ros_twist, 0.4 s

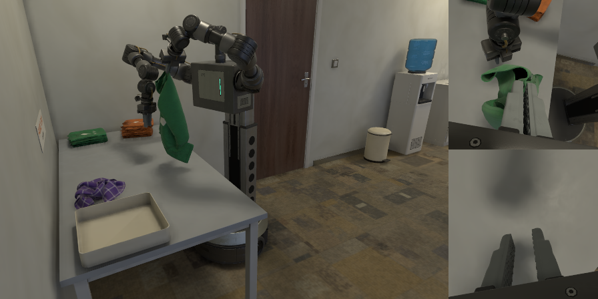R 482 -160 993, 5 -7 -100, -95 -32 -3, 22. L 458 49 1299, -16 -69 -70, -96 27 -5, 3. Base. Camera 1338 1287 1454, -66 -66 -36, -70 72 -2

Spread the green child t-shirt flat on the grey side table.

right_twist: {linear: {x: 0.000, y: 0.000, z: 0.000}, angular: {x: 0.00, y: 0.00, z: 0.00}}
right_gripper: {position: 0.022}
left_twist: {linear: {x: 0.000, y: 0.000, z: 0.000}, angular: {x: 0.00, y: 0.00, z: 0.00}}
left_gripper: {position: 0.000}
cmd_vel: {linear: {x: 0.000, y: 0.000}, angular: {z: 0.000}}
